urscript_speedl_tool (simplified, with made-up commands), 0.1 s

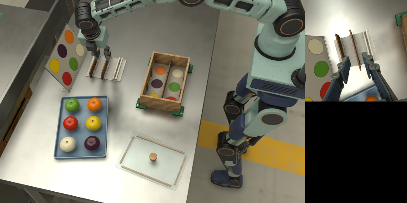R -203 1058 919, 6 97 24, 98 -1 -19, 34. Base. Camera 1174, 0 84 55, 100 0 0

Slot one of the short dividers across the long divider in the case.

speedl(in_tool([0.000, 0.000, 0.000, 0.00, 0.00, 0.00]), a=5)
rq_move(192)
set_base([0.000, 0.000, 0.00])
